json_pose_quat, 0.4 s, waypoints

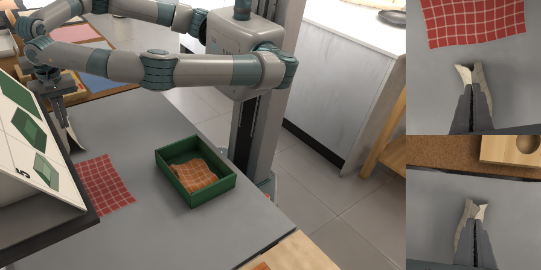R 725 -237 896, 0 0 -100, -100 4 0, 2. L 732 -59 895, 0 0 -100, 100 -3 0, 2. Base. Camera 826 875 1549, -45 -63 -64, -83 55 4
{"right": {"position": [0.725, -0.237, 0.896], "rotation": [0.000, -0.693, 0.721, 0.002], "gripper": 0.002}, "left": {"position": [0.732, -0.059, 0.895], "rotation": [0.000, -0.719, -0.695, 0.002], "gripper": 0.002}, "base": [0.000, 0.000, 0.000]}

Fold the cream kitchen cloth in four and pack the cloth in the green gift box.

{"right": {"position": [0.724, -0.231, 0.920], "rotation": [0.001, -0.701, 0.713, 0.004], "gripper": 0.000}, "left": {"position": [0.726, -0.053, 0.919], "rotation": [0.002, -0.713, -0.702, 0.004], "gripper": 0.000}}
